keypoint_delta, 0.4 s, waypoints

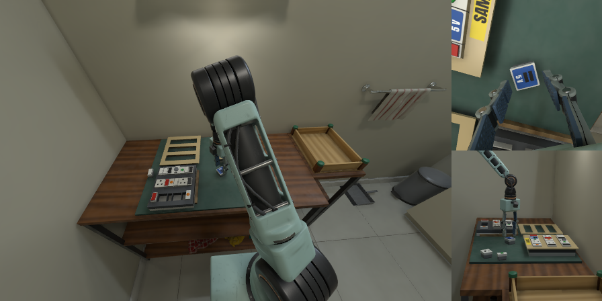R -25 628 518, 1 100 0, 60 -1 -80, 57. Base. Camera 710, 0 70 71, 100 0 0

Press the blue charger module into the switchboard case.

R500511503499500500499500500 B500500500
